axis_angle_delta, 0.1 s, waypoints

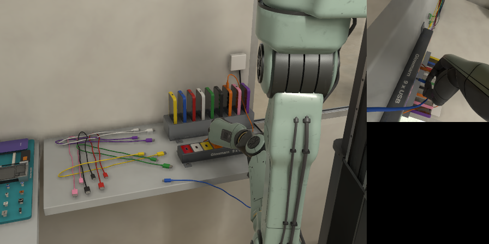R 117 -546 926, -24 -92 -29, 95 -28 10, 0, tips 22 48 130, 25 62 132, 8 54 76, -14 52 67. Camera 285 672 1612, -2 -88 -47, -100 2 -1

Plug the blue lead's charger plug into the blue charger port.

position: 0.0 0.2 -1.2; rotation: 0.91 0.12 0.40 1.2; thumb: 0.5 2.6 -1.9; index: 0.6 -2.4 -2.0; middle: 0.0 0.0 0.0; ring: 0.0 0.0 0.0
